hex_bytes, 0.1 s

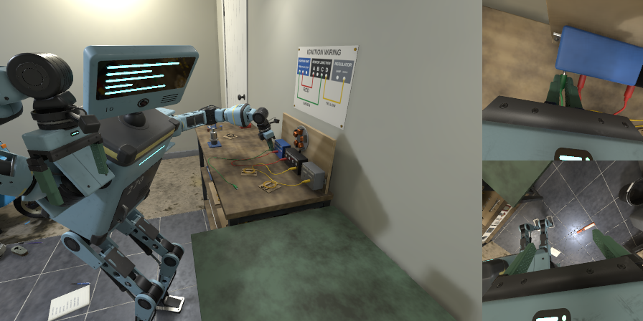R -332 243 416, 0 100 0, -20 0 -98, 110. L 167 516 1240, 33 94 9, 28 -1 -96, 11. Base. Camera 575, -1 43 90, 100 1 0

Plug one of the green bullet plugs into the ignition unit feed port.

8008008008008008000008267FF80C800800800FFD800800800
